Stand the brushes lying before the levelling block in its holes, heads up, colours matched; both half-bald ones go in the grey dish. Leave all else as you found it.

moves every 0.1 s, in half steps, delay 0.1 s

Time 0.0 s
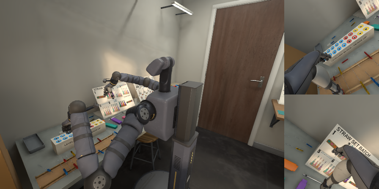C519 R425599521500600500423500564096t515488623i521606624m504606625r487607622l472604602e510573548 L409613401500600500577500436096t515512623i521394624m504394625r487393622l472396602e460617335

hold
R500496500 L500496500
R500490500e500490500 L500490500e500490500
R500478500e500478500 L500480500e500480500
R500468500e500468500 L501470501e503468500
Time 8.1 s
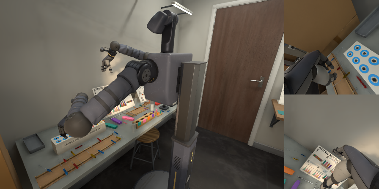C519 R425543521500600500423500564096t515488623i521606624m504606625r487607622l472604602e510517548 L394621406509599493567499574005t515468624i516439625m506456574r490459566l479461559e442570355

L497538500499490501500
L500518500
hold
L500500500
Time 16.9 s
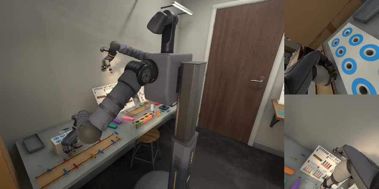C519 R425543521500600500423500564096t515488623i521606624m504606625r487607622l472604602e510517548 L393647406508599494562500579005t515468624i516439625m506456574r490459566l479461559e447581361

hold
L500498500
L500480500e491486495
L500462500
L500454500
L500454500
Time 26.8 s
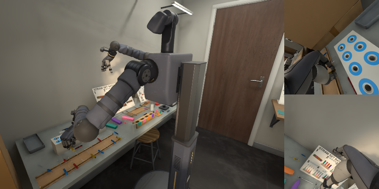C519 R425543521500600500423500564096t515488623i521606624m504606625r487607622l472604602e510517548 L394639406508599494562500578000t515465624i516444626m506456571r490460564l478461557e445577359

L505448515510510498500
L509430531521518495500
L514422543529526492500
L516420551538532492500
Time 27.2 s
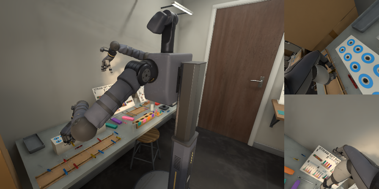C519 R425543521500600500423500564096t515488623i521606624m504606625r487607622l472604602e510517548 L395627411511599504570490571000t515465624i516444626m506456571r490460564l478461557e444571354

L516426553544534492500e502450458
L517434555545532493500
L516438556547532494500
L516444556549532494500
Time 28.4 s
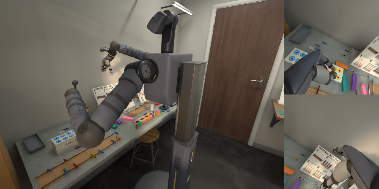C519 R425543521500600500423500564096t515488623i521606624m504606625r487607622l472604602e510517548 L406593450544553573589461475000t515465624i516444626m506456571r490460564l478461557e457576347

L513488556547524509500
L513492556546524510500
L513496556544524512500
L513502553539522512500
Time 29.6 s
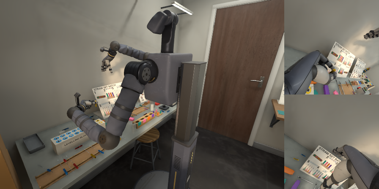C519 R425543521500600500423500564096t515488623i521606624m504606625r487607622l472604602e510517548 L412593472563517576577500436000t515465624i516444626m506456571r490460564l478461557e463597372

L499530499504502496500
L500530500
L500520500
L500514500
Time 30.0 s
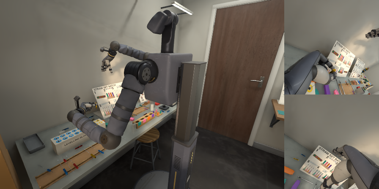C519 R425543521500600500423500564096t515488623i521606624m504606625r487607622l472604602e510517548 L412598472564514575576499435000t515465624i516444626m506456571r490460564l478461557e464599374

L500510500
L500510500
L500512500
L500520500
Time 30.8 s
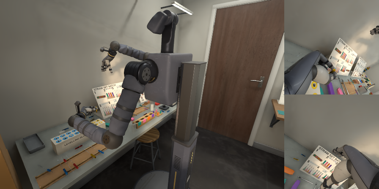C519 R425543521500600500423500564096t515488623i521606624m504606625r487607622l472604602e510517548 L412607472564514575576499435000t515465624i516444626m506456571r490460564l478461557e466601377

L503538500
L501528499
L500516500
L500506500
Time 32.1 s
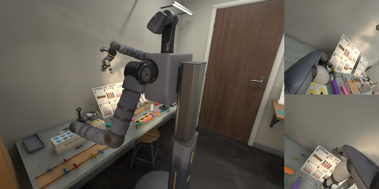C519 R425543521500600500423500564096t515488623i521606624m504606625r487607622l472604602e510517548 L412615472564514575576499435004t515468624i516441626m506456571r490460564l478461557e467602379

Lt500499500i499496500m500500502r500500501l500500501
Li500498500r500500502l500500502
Lt500499500
Lm500500501l501500501
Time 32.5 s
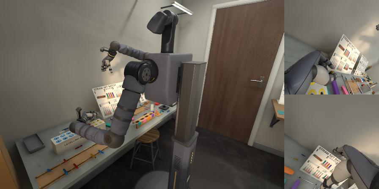C519 R425543521500600500423500564096t515488623i521606624m504606625r487607622l472604602e510517548 L412615472564514575576499435006t515468624i515438626m506456573r490460565l478461559e467602379

L499488499
L497466497496502496500
L502444504490504488500
L512428519482508481500
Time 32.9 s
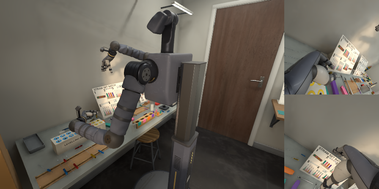C519 R425543521500600500423500564096t515488623i521606624m504606625r487607622l472604602e510517548 L411610471565514575576496435006t515468624i516438626m506456574r490460566l479461559e465600376

L525424532477512475500
L534428540472514471500
L539434543467516468500
L542438546464518468500
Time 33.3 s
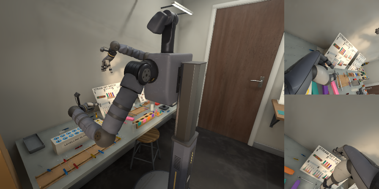C519 R425543521500600500423500564096t515488623i521606624m504606625r487607622l472604602e510517548 L418595478574514566566470431006t515468624i516438626m506456574r490460566l479461559e452592373

L545444545460520470500
L549452544454522470500
L552460538451524473500
L553468534447526477500
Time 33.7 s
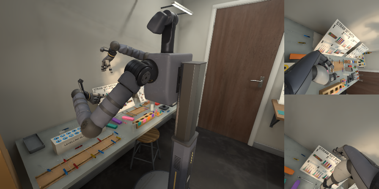C519 R425543521500600500423500564096t515488623i521606624m504606625r487607622l472604602e510517548 L428584487586514549546436438006t515468624i516438626m506456574r490460566l479461559e437583382

L553478528444530483500
L553490520442532489500
L551506504442530497500
L546522489442528511500e469456562
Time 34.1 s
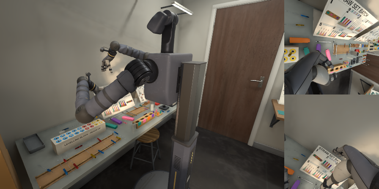C519 R425543521500600500423500564096t515488623i521606624m504606625r487607622l472604602e510517548 L441581490596520519525409467006t515468624i516438626m506456574r490460566l479461559e427575400

L537538472444524524500e463440534
L527548457449516534500e461430507
L513556443454506542500e463428484
L501560435462498549500e474442475
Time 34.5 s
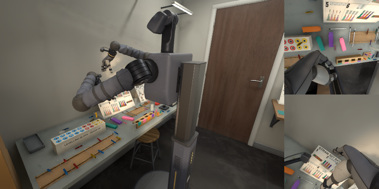C519 R425543521500600500423500564096t515488623i521606624m504606625r487607622l472604602e510517548 L447590483591541497541409495006t515468624i516438626m506456574r490460566l479461559e419561403

L492560429467492552500e482456472
L488558428470484552500e488466469
L484554430473478552500e494478472
L477552431476474552500e494476475
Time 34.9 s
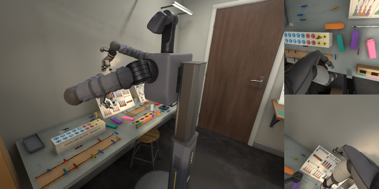C519 R425543521500600500423500564096t515488623i521606624m504606625r487607622l472604602e510517548 L444604468571570491570432520006t515468624i516438626m506456574r490460566l479461559e416554396

L474550431479470552500e495480479
L470548433483466550500e497482483
L467546433484464549500e500492486
L463542435486460547500e504506484
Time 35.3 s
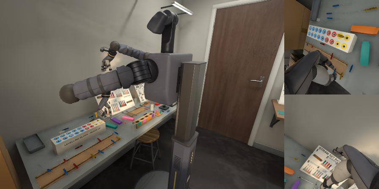C519 R425543521500600500423500564096t515488623i521606624m504606625r487607622l472604602e510517548 L437616453542590493582465546006t515468624i516438626m506456574r490460566l479461559e415550392

L463538437487460543500e507514484
L460534443491462538500
L465530453494468533500
L472524465495476523500
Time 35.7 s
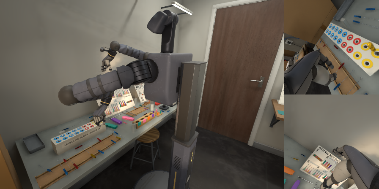C519 R425543521500600500423500564096t515488623i521606624m504606625r487607622l472604602e510517548 L428624440515599494571494570006t515468624i516438626m506456574r490460566l479461559e417553388

L482516481497486511500
L491506492499494504500
hold
hold
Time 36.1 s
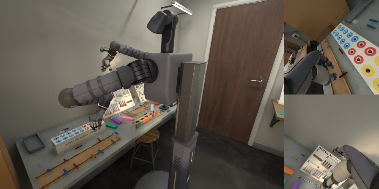C519 R425543521500600500423500564096t515488623i521606624m504606625r487607622l472604602e510517548 L424627436508599493564500576006t515468624i516438626m506456574r490460566l479461559e417554387

hold
L501528501
L501558501
L503570500
L501566501500498500500e507526515
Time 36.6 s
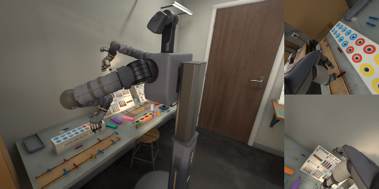C519 R425543521500600500423500564096t515488623i521606624m504606625r487607622l472604602e510517548 L424635437508599493565500576006t515468624i516438626m506456574r490460566l479461559e419558389

L501554501e505518515
L501540501
L501526501
L500516500
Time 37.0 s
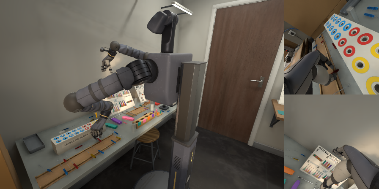C519 R425543521500600500423500564096t515488623i521606624m504606625r487607622l472604602e510517548 L424645437508599493564500577006t515468624i516438626m506456574r490460566l479461559e420562392

L499508499
hold
hold
hold
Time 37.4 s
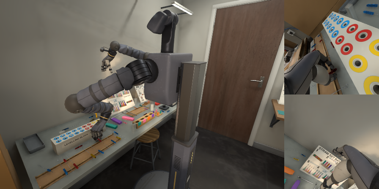C519 R425543521500600500423500564096t515488623i521606624m504606625r487607622l472604602e510517548 L424647437508599493564500577006t515468624i516438626m506456574r490460566l479461559e420563392

Lt500496500i500507500
hold
Lt500496500
Lt500499500i500504499
Li501504498m500500499r500500499l500500499
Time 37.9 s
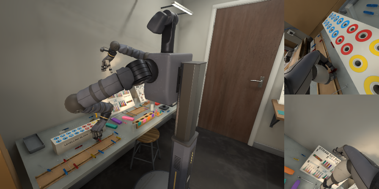C519 R425543521500600500423500564096t515488623i521606624m504606625r487607622l472604602e510517548 L424647437508599493564500577001t515465625i516443626m506456574r490460566l479461559e420563392

Lt501497499i501505498m500500498
Li501504499r500500498
Lm500500498l500500499
hold
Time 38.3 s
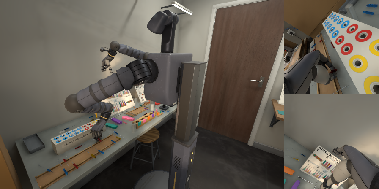C519 R425543521500600500423500564096t515488623i521606624m504606625r487607622l472604602e510517548 L424647437508599493564500577000t515466624i516444626m506456572r490460564l479461558e420563392

hold
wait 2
L503498500
L503494500
L500488500
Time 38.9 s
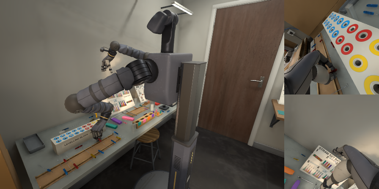C519 R425543521500600500423500564096t515488623i521606624m504606625r487607622l472604602e510517548 L425646437508599493564500577000t515466624i516445626m506456571r490460564l479461558e420562392

L499478499
L500470500
L500464500
L500468500
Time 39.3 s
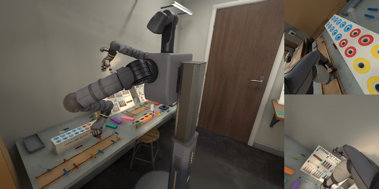C519 R425543521500600500423500564096t515488623i521606624m504606625r487607622l472604602e510517548 L424640437508599493564500577000t515466624i516445626m506456571r490460564l479461558e419560390

hold
hold
hold
L515484514503504491500
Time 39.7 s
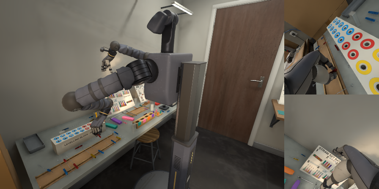C519 R425543521500600500423500564096t515488623i521606624m504606625r487607622l472604602e510517548 L424638437508599493564500577000t515466624i516445626m506456571r490460564l479461558e419559389

L529468530507510481500
L535456544515516467500e490474496
L535454553523520453500e491470486
L528450554528520447500e494470475
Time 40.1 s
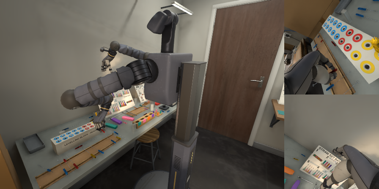C519 R425543521500600500423500564096t515488623i521606624m504606625r487607622l472604602e510517548 L432630446530595501569478569000t515466624i516445626m506456571r490460564l479461558e418555389

L523450555534518447500e498476470
L517450552540516447500e500476465
L511448552544512448500
L504444551550508453500
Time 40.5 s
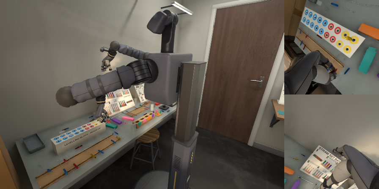C519 R425543521500600500423500564096t515488623i521606624m504606625r487607622l472604602e510517548 L438619458564574519560436549000t515466624i516445626m506456571r490460564l479461558e417550382

L498444548553504459500
L491444544557500466500
L483442539563496474500
L474444530566494485500
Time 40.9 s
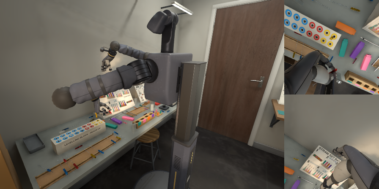C519 R425543521500600500423500564096t515488623i521606624m504606625r487607622l472604602e510517548 L437605468580543542541410515000t515466624i516445626m506456571r490460564l479461558e420549372

L465450522566492497500
L459456514565492507500
L456464505561494514500
L455472498556496520500
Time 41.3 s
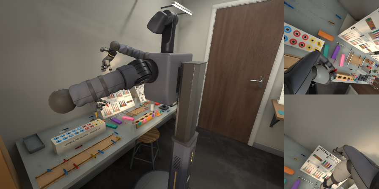C519 R425543521500600500423500564096t515488623i521606624m504606625r487607622l472604602e510517548 L429594472577521560543414474000t515466624i516445626m506456571r490460564l479461558e426548361

L455478493552498524500
L456484488545500526500
L457490484540502527500
L457494481539502529500
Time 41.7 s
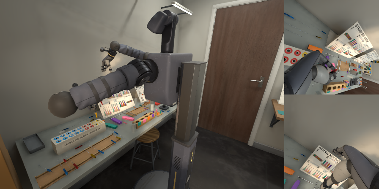C519 R425543521500600500423500564096t515488623i521606624m504606625r487607622l472604602e510517548 L419590470575514565557437448000t515466624i516445626m506456571r490460564l479461558e430549355

L458496480538504530500
L457498476535508533500
L453502472535510536500
L450508466534510537500e523562511
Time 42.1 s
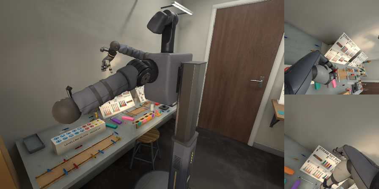C519 R425543521500600500423500564096t515488623i521606624m504606625r487607622l472604602e510517548 L409590465574514565566468432000t515466624i516445626m506456571r490460564l479461558e434556354

L451514465532512536500e526574519
L461518469523510528500e522564523
L474516478513506518500e515546522
L488510489e510526512
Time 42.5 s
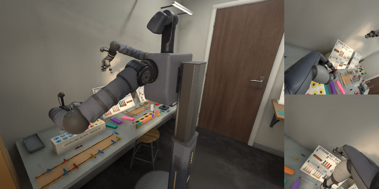C519 R425543521500600500423500564096t515488623i521606624m504606625r487607622l472604602e510517548 L400593458575519563565494424000t515466624i516445626m506456571r490460564l479461558e438569358

L498504496e503510506
L501500499500500500500
hold
L501502501
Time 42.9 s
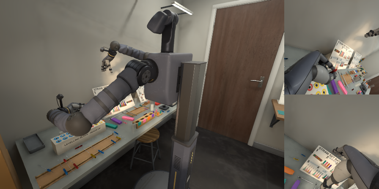C519 R425543521500600500423500564096t515488623i521606624m504606625r487607622l472604602e510517548 L400594458575519563565495424000t515466624i516445626m506456571r490460564l479461558e439570358

L499516501503500500500
L499530501504500498500e510534521
L499530501e510532521
L500522500
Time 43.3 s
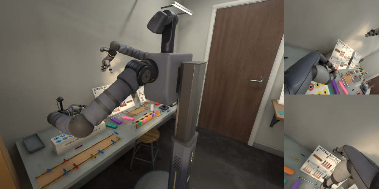C519 R425543521500600500423500564096t515488623i521606624m504606625r487607622l472604602e510517548 L400599458575517563565496424000t515466624i516445626m506456571r490460564l479461558e440575361

L500512500
L501510501
L500510500
L500512500
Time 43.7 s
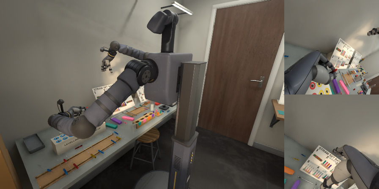C519 R425543521500600500423500564096t515488623i521606624m504606625r487607622l472604602e510517548 L400601458575517564565496424000t515466624i516445626m506456571r490460564l479461558e441576363

L500520500
L501530501
L501538501
L500542500
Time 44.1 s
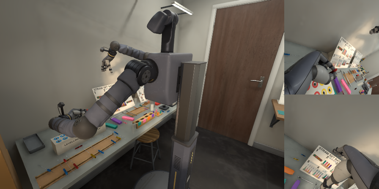C519 R425543521500600500423500564096t515488623i521606624m504606625r487607622l472604602e510517548 L400607458575517564565496424000t515466624i516445626m506456571r490460564l479461558e442579365

L500542500
L500538500
L503528500
L500516500
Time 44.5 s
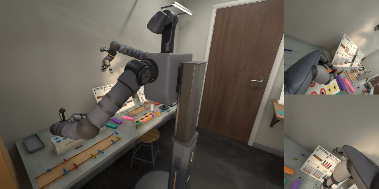C519 R425543521500600500423500564096t515488623i521606624m504606625r487607622l472604602e510517548 L400615458575517563565496424000t515466624i516445626m506456571r490460564l479461558e442582369

L500506500
hold
hold
hold
Lt500498500i500502500
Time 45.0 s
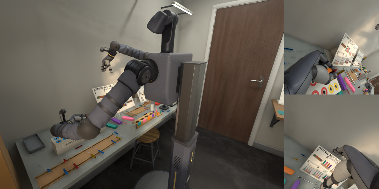C519 R425543521500600500423500564096t515488623i521606624m504606625r487607622l472604602e510517548 L400616458575517563565496424000t515466624i516445626m506456571r490460564l479461558e442583370

Lt500501500i500501500
Lt500502500i500499500
Lt500503500i500497500
Lt500504500i499495500
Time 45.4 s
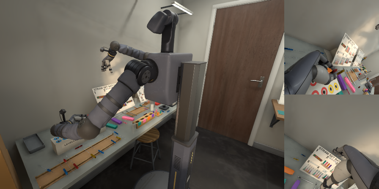C519 R425543521500600500423500564096t515488623i521606624m504606625r487607622l472604602e510517548 L400616458575517563565496424003t515468625i516443626m506456571r490460564l479461558e442583370

Lt500503500i499494500
L500500500t500499500m500500502r500500501l500500501
Lt500498500r500500502
Ll500500502
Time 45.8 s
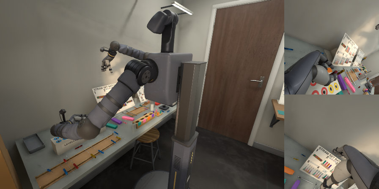C519 R425543521500600500423500564096t515488623i521606624m504606625r487607622l472604602e510517548 L400616458575517563565496424007t515469625i515438626m506456573r490460565l479461558e442583370

Lm500500501
Li500500499
hold
L496488493500502503500
L484470482500502506500
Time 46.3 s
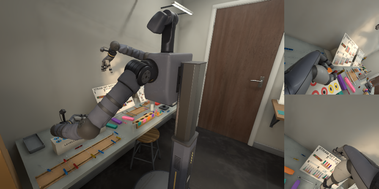C519 R425543521500600500423500564096t515488623i521606624m504606625r487607622l472604602e510517548 L400615458576518563565496424006t515468625i516438625m506456574r490460566l478461560e442582369

L481450465499506518500
L489440448497512535500e487452449
L501444435496518548500e493442438
L519456430494522555500
